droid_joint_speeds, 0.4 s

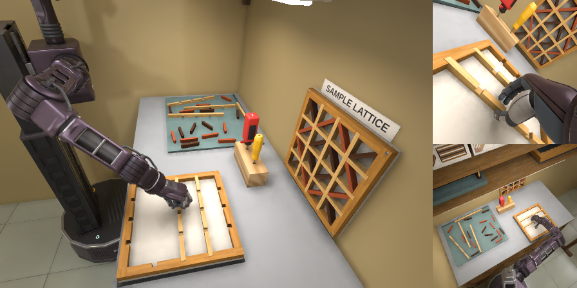R joints 44 110 -90 83 -27 14 125, 267 -636 38, 2 -8 -100, 96 -29 4, 18, tips 13 24 104, 20 55 106, 5 55 106, -8 34 55, -18 33 50. Torso joints 634. Base. Camera 141 -1055 614, 41 68 -61, 88 -48 5

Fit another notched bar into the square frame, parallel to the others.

[-0.06, 0.06, 0.11, 0.05, -0.14, 0.04, 0.17, 0.77, 0.000, 0.000, 0.000, 0.000, 0.000, 0.000, 0.000, 0.000, 0.000, 0.000, 0.000, 0.000, 0.000, 0.000, 0.000, 0.000, 0.000, 0.000, 0.000]
